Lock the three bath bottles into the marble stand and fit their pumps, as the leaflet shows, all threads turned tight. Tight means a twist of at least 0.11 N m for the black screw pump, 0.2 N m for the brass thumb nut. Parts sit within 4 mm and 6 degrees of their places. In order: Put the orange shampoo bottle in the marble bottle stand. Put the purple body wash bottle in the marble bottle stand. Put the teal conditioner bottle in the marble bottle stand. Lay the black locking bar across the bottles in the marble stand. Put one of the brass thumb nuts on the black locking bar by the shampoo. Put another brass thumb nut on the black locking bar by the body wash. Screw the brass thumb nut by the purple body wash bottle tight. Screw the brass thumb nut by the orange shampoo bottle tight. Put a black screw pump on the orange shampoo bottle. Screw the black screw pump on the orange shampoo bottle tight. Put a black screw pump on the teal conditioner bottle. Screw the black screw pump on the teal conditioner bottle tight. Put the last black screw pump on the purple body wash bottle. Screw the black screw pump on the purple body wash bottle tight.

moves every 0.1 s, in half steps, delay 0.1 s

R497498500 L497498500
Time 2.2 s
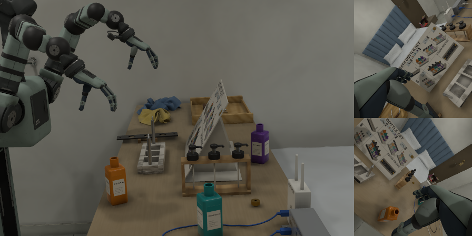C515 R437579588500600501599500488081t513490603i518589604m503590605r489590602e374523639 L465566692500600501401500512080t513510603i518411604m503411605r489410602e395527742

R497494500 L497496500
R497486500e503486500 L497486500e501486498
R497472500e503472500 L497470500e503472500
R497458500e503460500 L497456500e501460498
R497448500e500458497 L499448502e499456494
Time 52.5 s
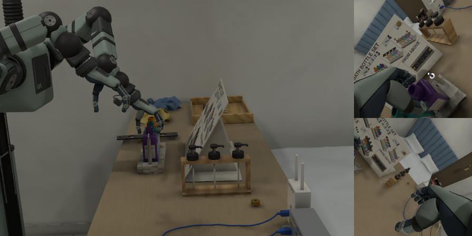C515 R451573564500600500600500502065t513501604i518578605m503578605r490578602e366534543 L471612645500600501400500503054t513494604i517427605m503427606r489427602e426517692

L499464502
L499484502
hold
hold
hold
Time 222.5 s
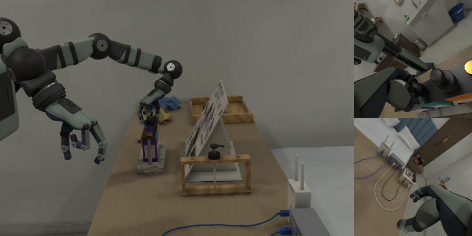C515 R450574466500600500596500471055t512506604i520573605m505573606r492534556e365521449 L472611662501600496592501539035t513484604i519437606m505437606r491464547e430542656

Lt500505500r501502507
Lr500501505
Lr500500504
L497496500
L497484500503500500500
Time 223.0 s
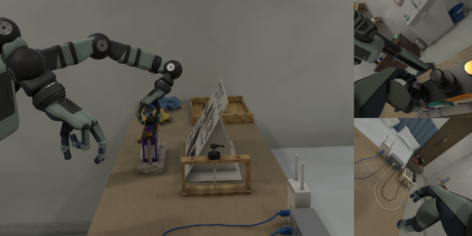C515 R450574466500600500596500471055t512506604i520573605m505573606r492534556e365521449 L472611663501600496592501539046t513490604i519432605m505431606r492466554e430542656

L496472499504500501500
L497458497504500501500
L497452497504494501500
L497456500504482501500
L496470499502464501500
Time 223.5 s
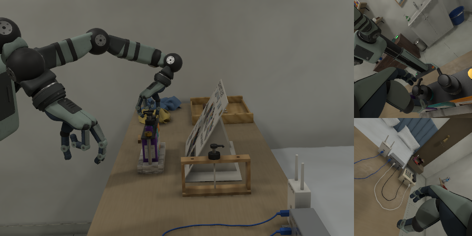C515 R450574466500600500596500471055t512506604i520573605m505573606r492534556e365521449 L472602662500600500591500542046t513490604i519432605m505431606r492466555e429535656

L496484499500434500500
L497494500500404500500
L497498500500392500500
L496498499500388500500
L495498496500388500500
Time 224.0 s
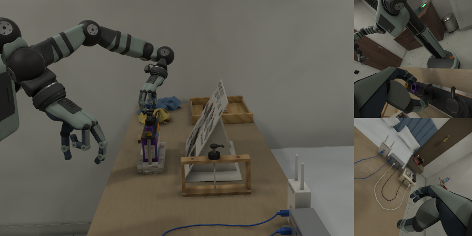C515 R450574466500600500596500471055t512506604i520573605m505573606r492534556e365521449 L472599663500600500538500592046t513490604i519432605m505431606r492466555e417527667

L497498495500388500500e421450539
L498498496500388500500
L498498499501390498500
L501498498501390498500
L501498498500388500500
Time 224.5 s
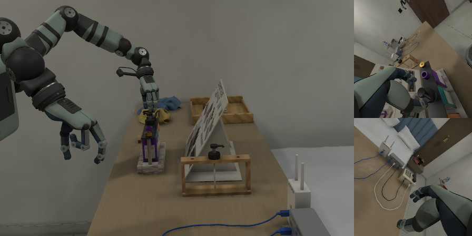C515 R450574466500600500596500471055t512506604i520573605m505573606r492534556e365521449 L471599662500600500441500581046t513490604i519432605m505431606r492466555e396515674

L500498497502388501500e478446467
L500498500503390500500e515426422
L501498498503388500500
L501500498501392498500
L500508500500424497500
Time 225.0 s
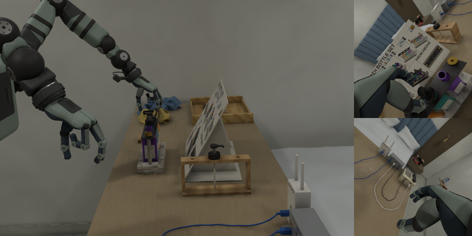C515 R450574466500600500596500471055t512506604i520573605m505573606r492534556e365521450 L472599662499600500400499492046t513490604i519432605m505431606r492466555e397501659

L499522502500458497500
L497538503500482500500
L497546503
L499542502
L500532500
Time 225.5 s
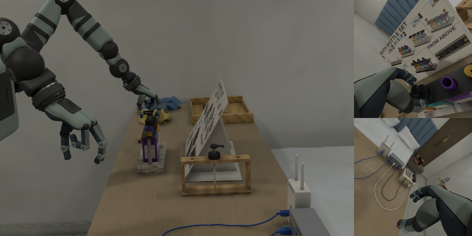C515 R450574466500600500596500471055t512506604i520573605m505573606r492534556e365521449 L472608662500600500407500465046t513490604i519432605m505431606r492466555e406505657

L498516499
L497504500
hold
hold
hold
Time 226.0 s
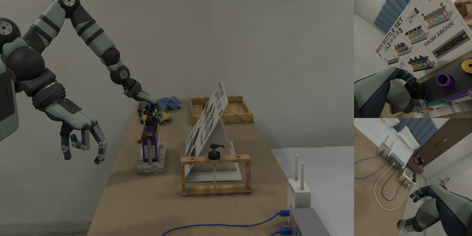C515 R450574466500600500596500471055t512506604i520573605m505573606r492534556e365521449 L472611662500600500406500465046t513490604i519432605m505431606r492466555e407506657

hold
hold
L499500502
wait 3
Lt500496500i501503500m500504500
Lt500492500i501507500m500507500
Lt500489500i500510500m500510500
Lt500489500i500511500m500511500
